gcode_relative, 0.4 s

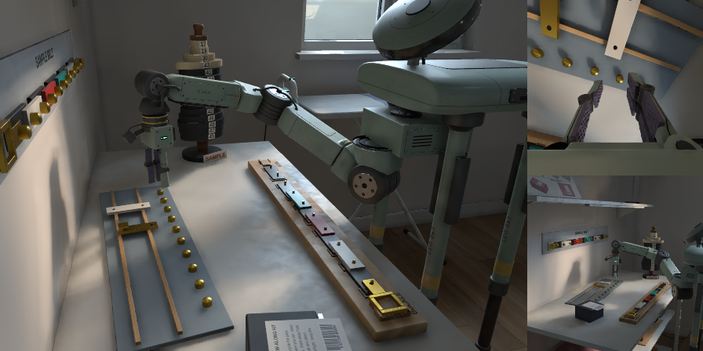R 777 -144 86, -1 0 -100, 40 -91 -1, 40. Base. Camera 809 947 514, -26 -89 -37, -96 27 2

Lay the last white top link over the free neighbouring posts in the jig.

G91 G1 X69.9 Y21.4 Z-17.4 A-0.2 B-0.1 C-14.2 S40.1
